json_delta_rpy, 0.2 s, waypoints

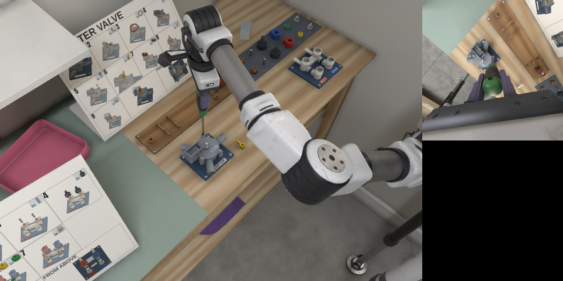R 728 227 222, 1 3 -100, 87 -49 -1, 31. Base. Camera 299 631 931, 38 -39 -84, -71 -70 0

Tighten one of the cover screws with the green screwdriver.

{"arm": {"position": {"x": -1.2, "y": 1.3, "z": -5.0}, "rotation": {"roll": -0.4, "pitch": 0.2, "yaw": -30.5}, "grip": 0.20}}
